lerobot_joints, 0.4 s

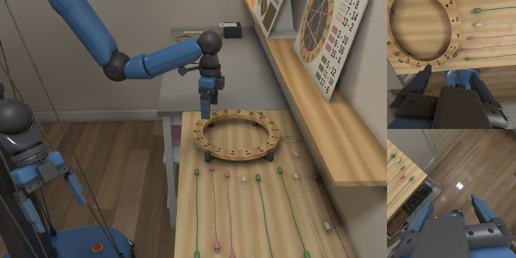R joints 17 -16 139 -4 -96 3, 388 -323 1012, 42 -20 -88, -37 -93 3, 94. L joints 6 23 90 0 -113 -6, 562 269 974, 0 0 -100, 0 -100 0, 94. Torso joints 759. Base. Camera 838 -792 1578, -25 81 -53, 96 29 -2
{"right_j1.pos": 16.5, "right_j2.pos": -15.7, "right_j3.pos": 139.5, "right_j4.pos": -4.0, "right_j5.pos": -96.0, "right_j6.pos": 3.4, "right_grip.pos": 100, "left_j1.pos": 6.3, "left_j2.pos": 23.5, "left_j3.pos": 89.9, "left_j4.pos": 0.0, "left_j5.pos": -113.4, "left_j6.pos": -6.3, "left_grip.pos": 100, "t1.pos": 758.9, "forward.pos": 0.0, "left.pos": 0.0, "turn_left.pos": 0.0}

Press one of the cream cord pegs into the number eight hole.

{"right_j1.pos": 15.6, "right_j2.pos": -15.3, "right_j3.pos": 139.1, "right_j4.pos": -4.7, "right_j5.pos": -96.2, "right_j6.pos": 4.1, "right_grip.pos": 100, "left_j1.pos": 6.6, "left_j2.pos": 24.0, "left_j3.pos": 88.7, "left_j4.pos": 0.1, "left_j5.pos": -112.9, "left_j6.pos": -6.5, "left_grip.pos": 100, "t1.pos": 758.9, "forward.pos": 9.1, "left.pos": 7.4, "turn_left.pos": 1.1}
